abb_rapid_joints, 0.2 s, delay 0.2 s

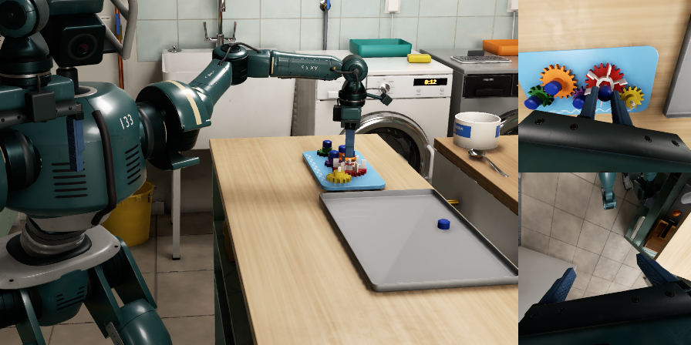R joints 157 45 -121 103 -44 102 -131, 350 -226 294, 0 0 -100, 0 100 0, 110. L joints 66 125 -76 77 -75 87 -9, 93 726 71, -1 0 -100, 62 -78 0, 24. Torso joints 264. Base. Camera 1223 -627 603, -70 64 -32, 68 74 0
T_ROB_R: MoveAbsJ [156.7,45.4,-121.1,102.7,-43.7,101.8,-130.6], vmax, fine, tool0;
T_ROB_R: g_MoveTo 110.0;
T_ROB_L: MoveAbsJ [65.5,125.0,-76.3,76.7,-75.2,87.2,-8.6], vmax, fine, tool0;
T_ROB_L: g_MoveTo 23.7;
Set_torso [263.8];
Set_base [0.0,0.0,0.0];

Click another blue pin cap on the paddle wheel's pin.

T_ROB_L: MoveAbsJ [65.7,124.9,-77.1,76.8,-75.1,86.5,-8.6], vmax, fine, tool0;
T_ROB_L: g_MoveTo 0.0;
Set_base [-0.1,0.0,0.0];
